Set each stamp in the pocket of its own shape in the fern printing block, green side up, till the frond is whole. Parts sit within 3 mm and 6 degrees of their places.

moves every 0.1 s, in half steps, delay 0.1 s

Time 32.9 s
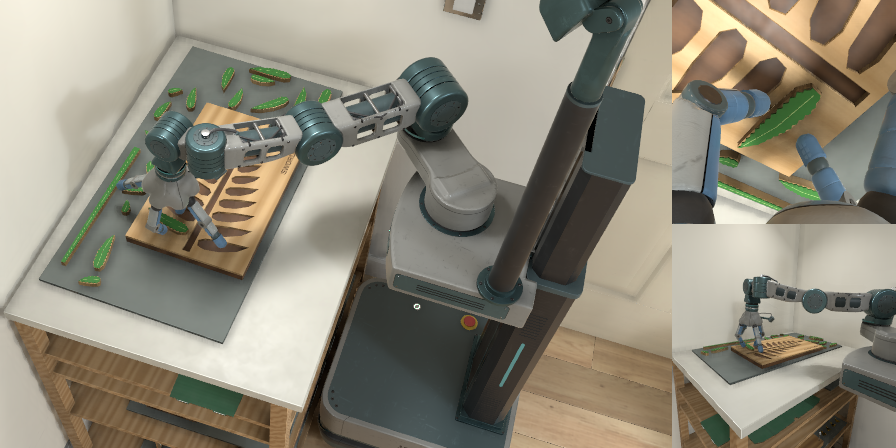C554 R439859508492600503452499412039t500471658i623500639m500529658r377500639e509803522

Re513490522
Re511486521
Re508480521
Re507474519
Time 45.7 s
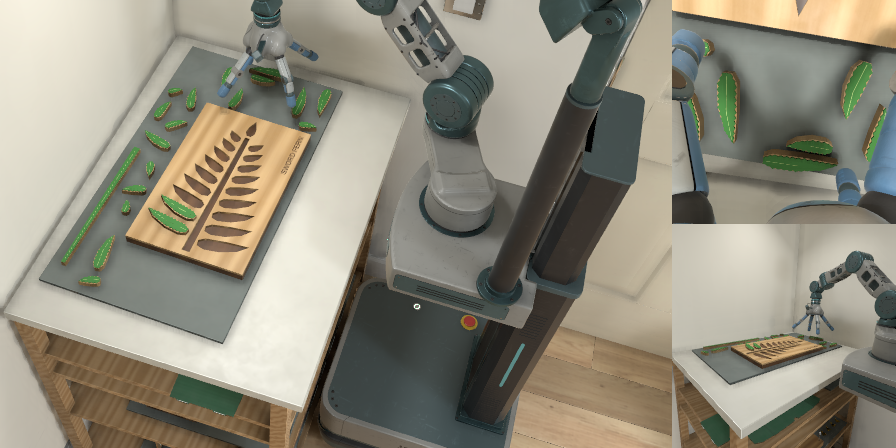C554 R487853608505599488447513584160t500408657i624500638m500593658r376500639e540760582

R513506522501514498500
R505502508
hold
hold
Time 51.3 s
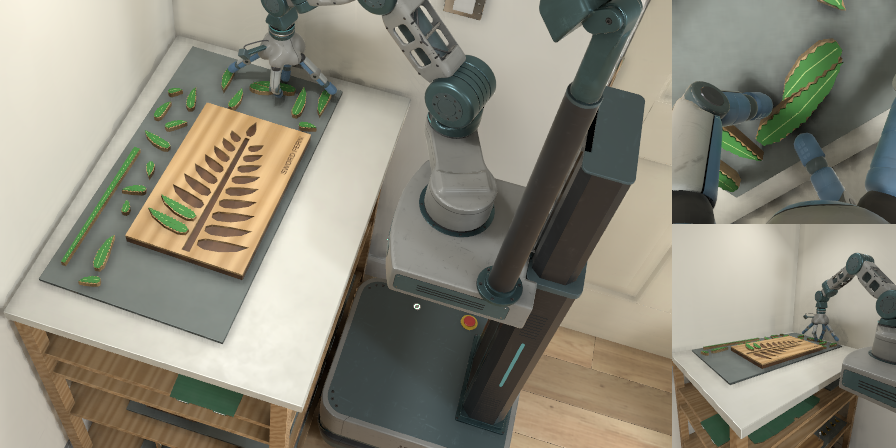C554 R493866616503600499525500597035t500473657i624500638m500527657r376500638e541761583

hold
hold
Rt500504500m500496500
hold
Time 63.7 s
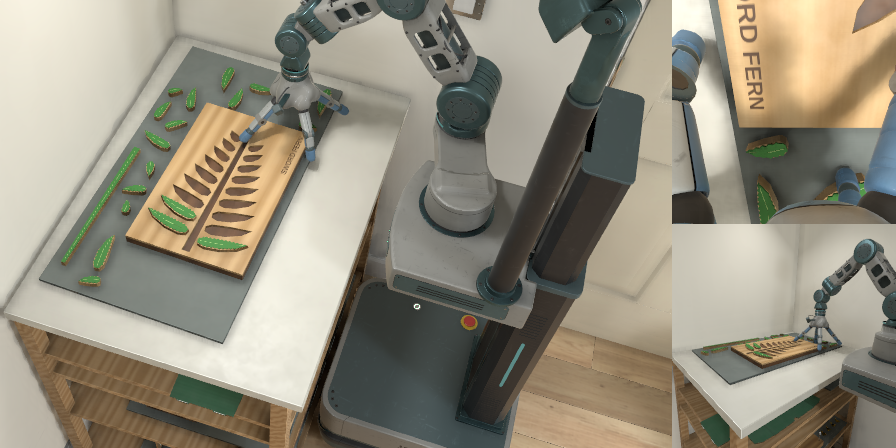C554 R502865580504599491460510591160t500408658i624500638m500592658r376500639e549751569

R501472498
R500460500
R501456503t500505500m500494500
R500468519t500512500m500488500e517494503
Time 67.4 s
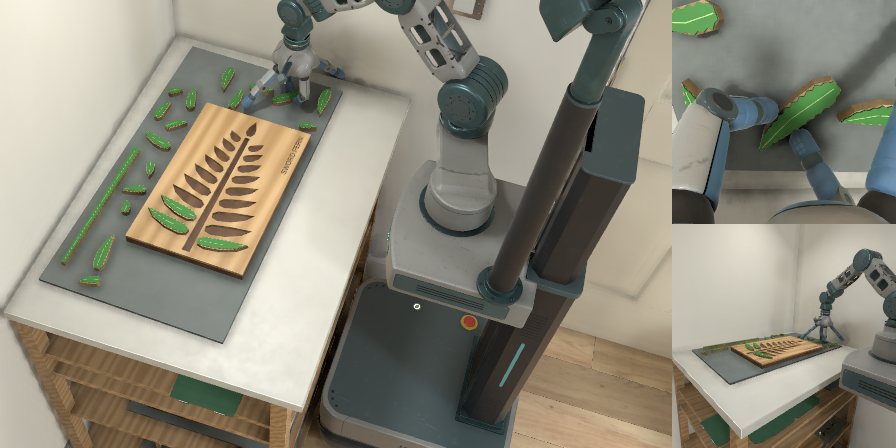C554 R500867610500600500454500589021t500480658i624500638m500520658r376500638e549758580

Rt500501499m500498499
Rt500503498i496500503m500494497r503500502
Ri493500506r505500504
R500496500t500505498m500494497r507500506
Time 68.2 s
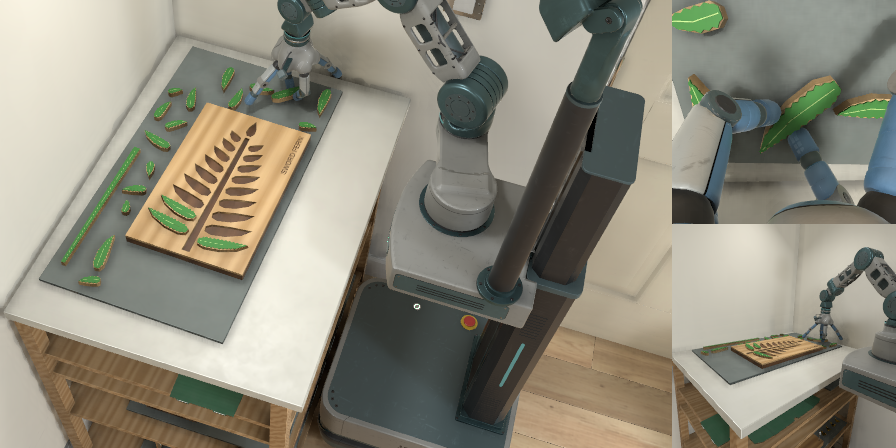C554 R500863610500600500454500589017t500483657i615500646m500519658r385500645e550756580

R498458499i499500501r504500503
R498470499i502500498r499500499
R500486500i504500497r497500498
Ri502500498r500500499
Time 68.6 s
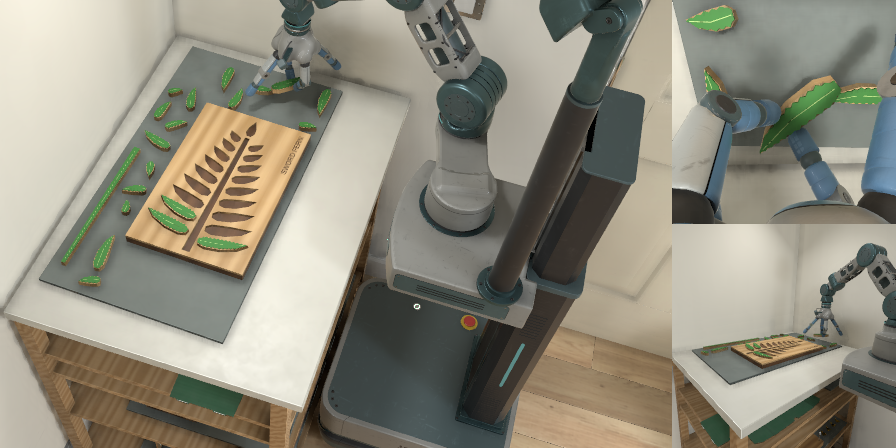C554 R500856610500600500454500589017t500483657i613500647m500519658r388500648e552753578

Ri499500501r501500500
hold
R497498486500502500500r502500501
R491496462500506500500i501500499e501496482
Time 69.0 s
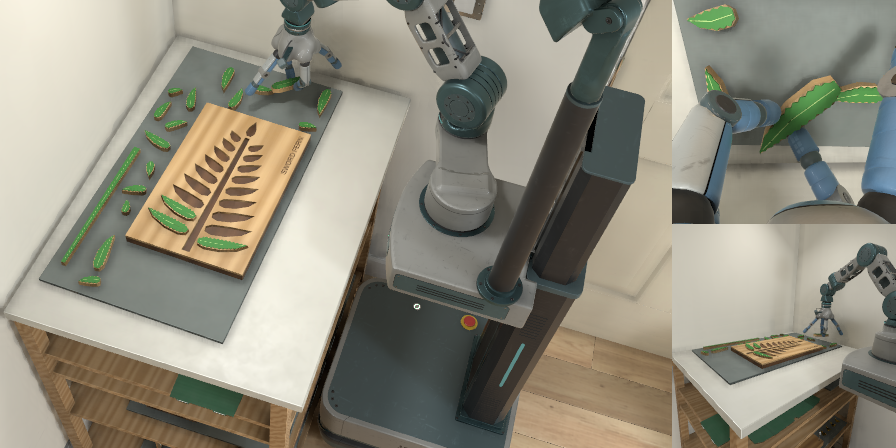C554 R500856610500600500454500589017t500483657i614500647m500519658r388500647e552753578

R481494428502510501500i503500498e500488465
R472494396502514501500e494482452
R464494378502516501500e488484446
R466496372502518501500
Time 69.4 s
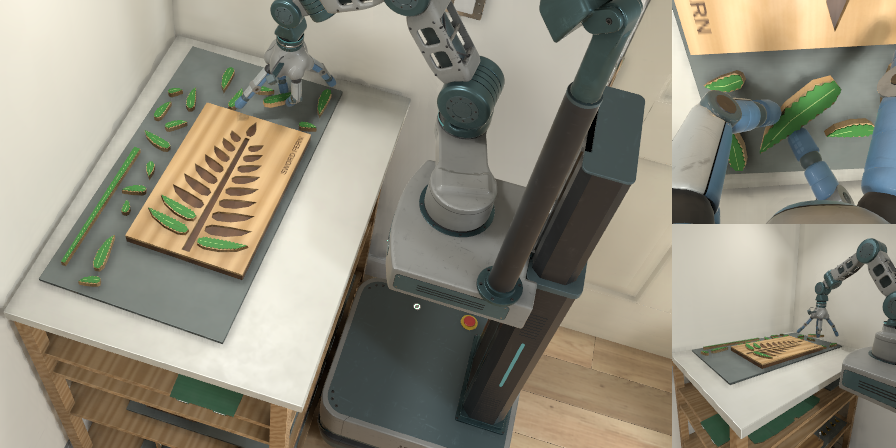C554 R495854593499600501462499592017t500483657i616500645m500519658r389500648e552750571

R467498373502518501500
R467500373502516501500
R464502373500516500500
R464500373499518502500
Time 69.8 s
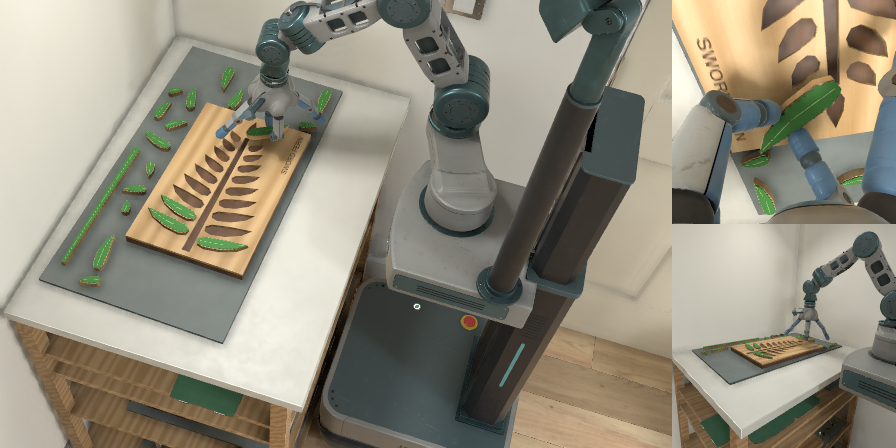C554 R488854566499600503474497597017t500483657i616500645m500519658r389500648e548748559

R467500373501518503500
R467500373501518503500e471508447
R466500372501518503500e466514444
R466500374501518503500
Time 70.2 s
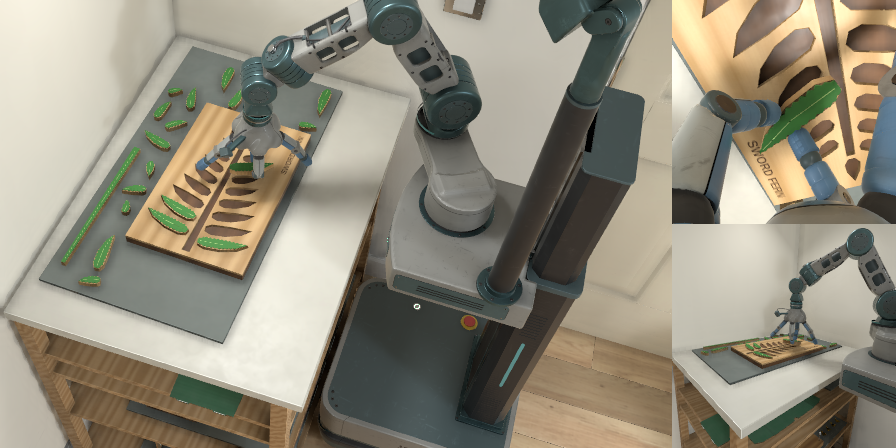C554 R481854539498600504488496599017t500483657i616500645m500519658r389500648e541748548

R465502376501516503500
R468508380500516500500
R473508397499514502500
R480506425501510503500
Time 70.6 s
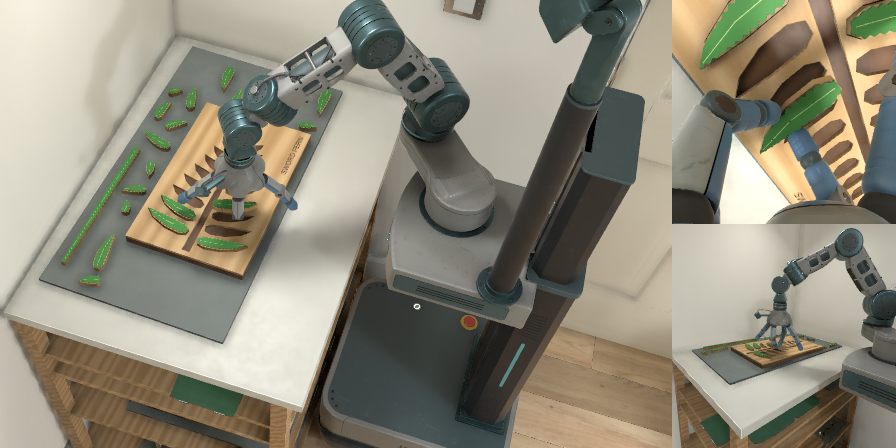C554 R473855513498600505500495600017t500483657i616500645m500519658r389500648e532751535

R489504456501506503500
R494502482
hold
hold
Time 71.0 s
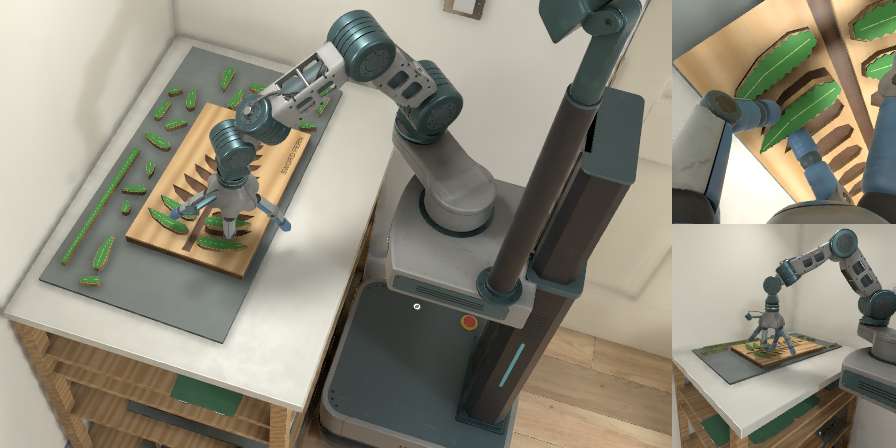C554 R471856505497600506504494600017t500483657i616500645m500519658r389500648e528753528

hold
R500512500497500501500
R502524501
R501524503499500502500
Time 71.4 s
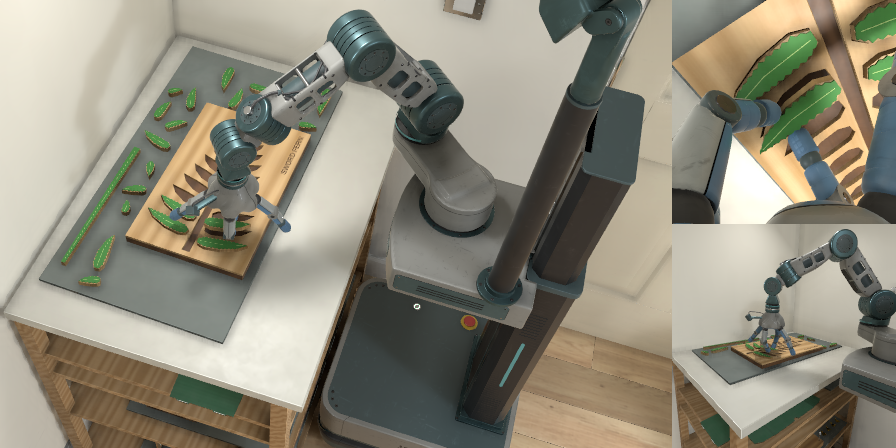C554 R471858505497600505504495600017t500483657i616500645m500519658r389500648e528753529

R500516500
R500510500
R500508500
hold
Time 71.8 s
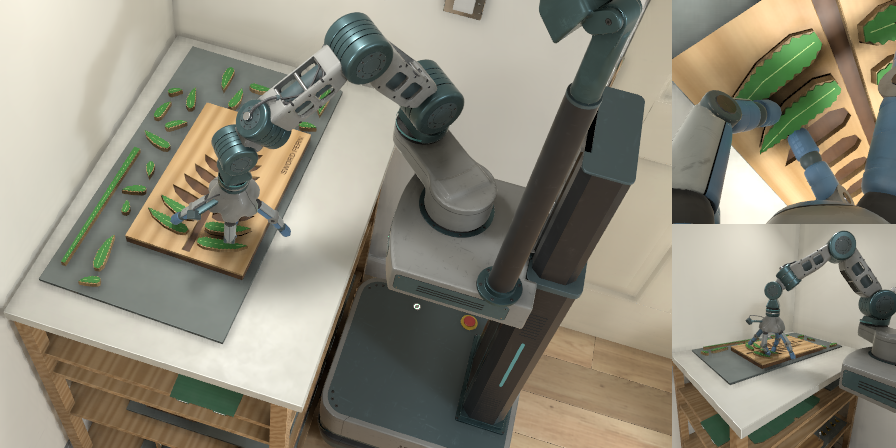C554 R471861505496600505504496600017t500483657i616500645m500519658r389500648e527754528

Rt500502500m500495498
R501504503t500501500m500498499
R500504504t500498500m500501500
Rt500496500m500502500
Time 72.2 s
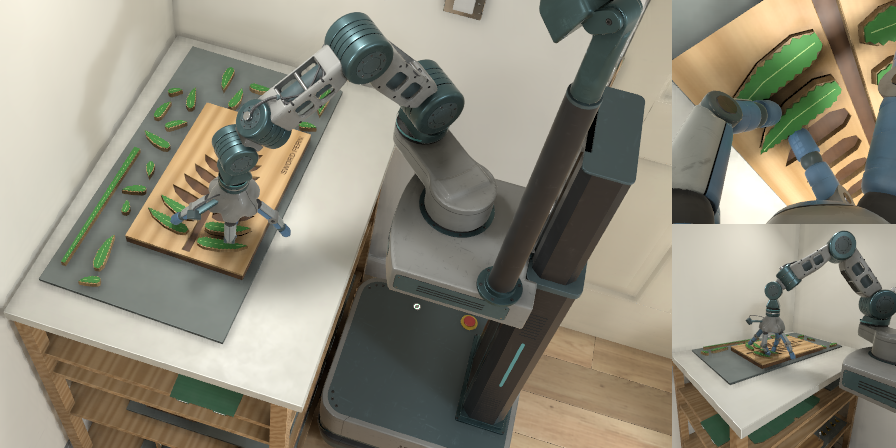C554 R471861505496600504504496600018t500483657i616500645m500520658r389500648e527754528

Rt500497500
hold
Rt500498501
hold
R500498500t500497501
R500492500
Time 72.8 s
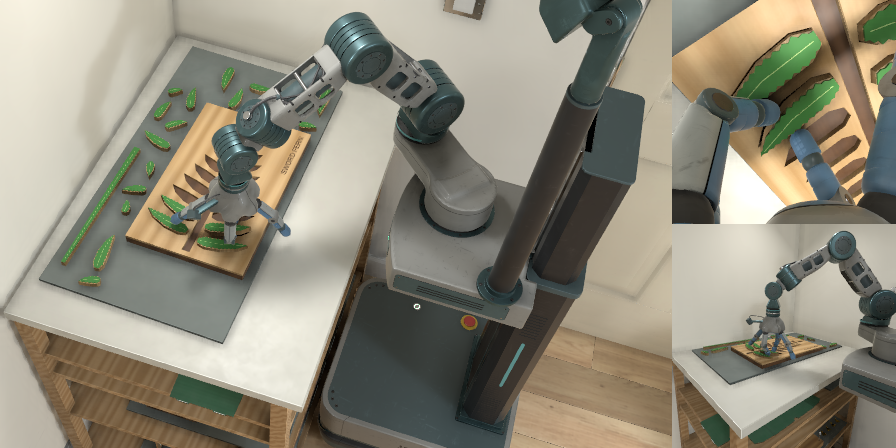C554 R471861505496600504504496600021t500482656i616500645m500522658r389500648e527754529

R500486500t500498501
R502480501i503500498r495500497
R500486500i505500495r492500494
R500494500i506500495r491500493
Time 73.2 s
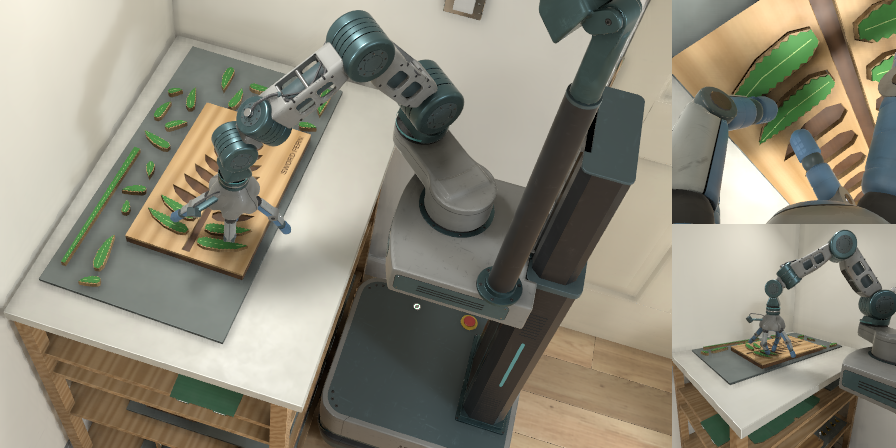C554 R471858506496600505504496600024t500479658i617500645m500522658r388500647e528753529

Ri505500496r492500494
Ri503500497
R501498505t500495500i502500498m500505500r497500497
R506492525498508499500t500483500m500517500
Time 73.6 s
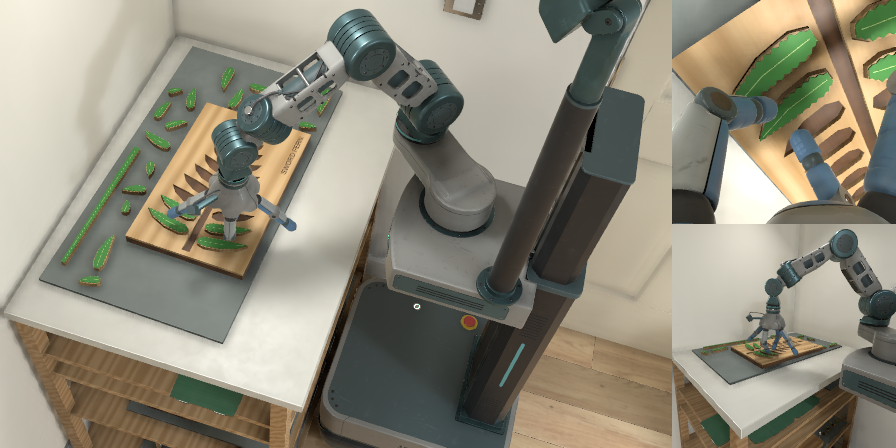C554 R471858506496600505504496600024t500479658i623500640m500522658r378500640e528753529

R516484552497516501500t500478500i501500499m500528500r499500499
R525478586496526502500t500466500m500535500
R533476611496534502500t500464500m500538499
R535482624496538502500t500465499m500538499e559484568
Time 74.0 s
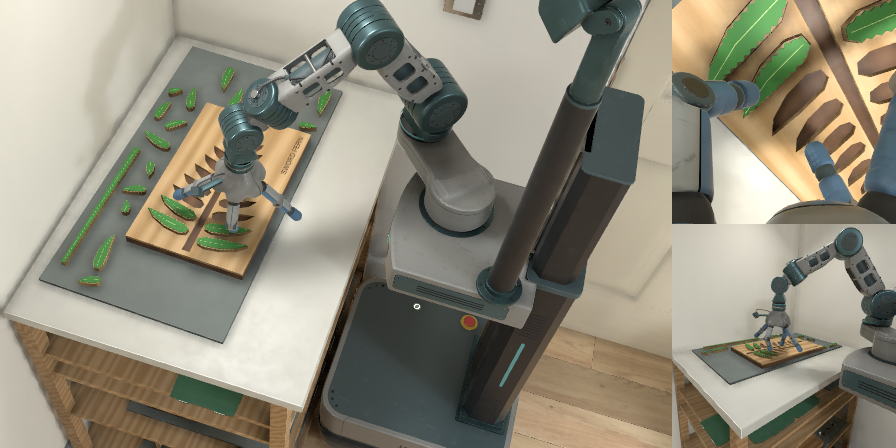C554 R474855516495600504515497599076t500453658i624500639m500548658r376500639e533750536

R536492627495538501500t500469499m500528500e556490566
R537496628495538501500m500520499e550492561
R537496628495538501500t500490499m500511499e543492556
R537498628495540501500t500497500e542492554
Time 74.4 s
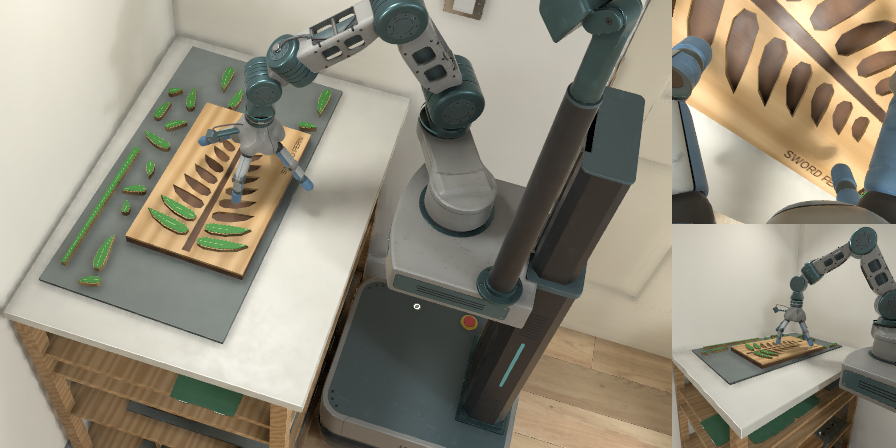C554 R482852542494600501542502591157t500411658i624500638m500587658r376500639e545747549

R537496625495540501500e539500552
R537496625495538501500m500501500
R538496626495538501500
R537498628496538500500
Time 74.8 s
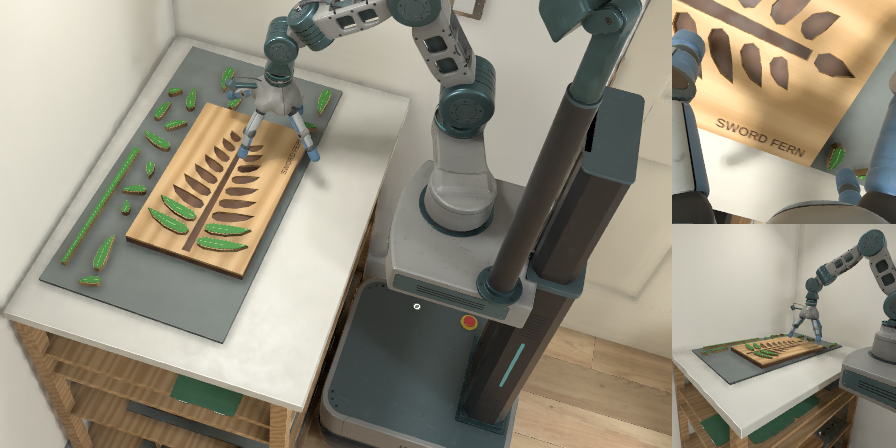C554 R490851569493600498566506575160t500408658i624500638m500592657r376500639e554746560

R536500627496538500500
R534508621495538501500
R533518611496536500500
R524520587497526501500
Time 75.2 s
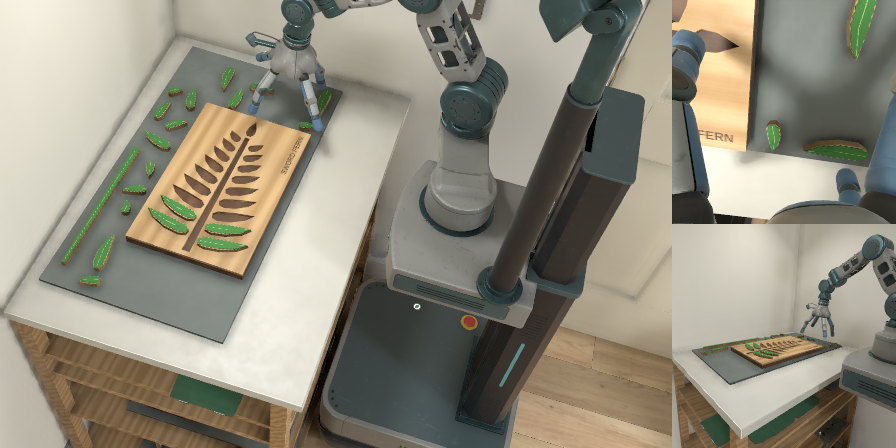C554 R498852596492600496584509553160t500408658i624500638m500593657r376500639e558748572

R516516559499518502500
R508508529
R504502509
hold
